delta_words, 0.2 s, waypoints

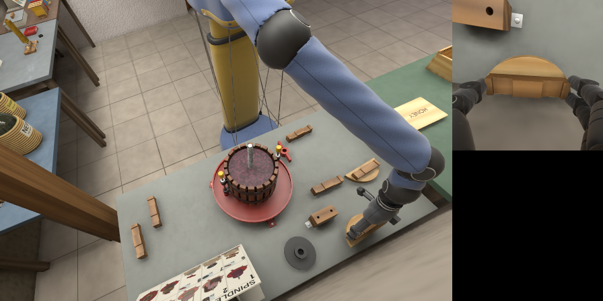R 413 826 200, 5 99 -10, 88 0 47, 126, tips 0 -75 177, 15 74 179, -15 74 178. Base. Camera 1631, -9 82 56, 99 11 0

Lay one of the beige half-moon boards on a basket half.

R up 1 tipaway 0 close 14t500522502i500483502m500482501 B500500500
